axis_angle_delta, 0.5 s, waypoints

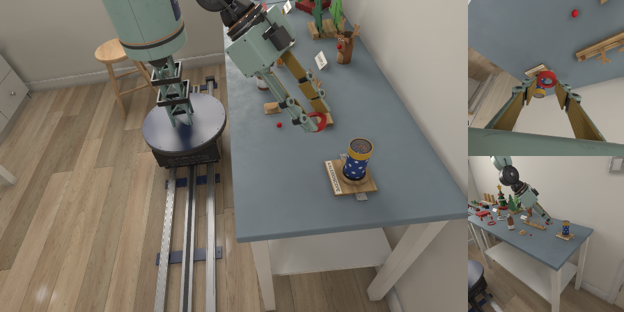R 532 -772 144, 52 -33 -79, 61 79 7, 53. Base. Camera 390 -1290 628, -7 65 -75, 99 -4 -14

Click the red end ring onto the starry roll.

position: 7.2 -7.6 2.0; rotation: -0.34 -0.03 0.94 11.6; gripper: 4.4
base: 0.0 0.0 0.0
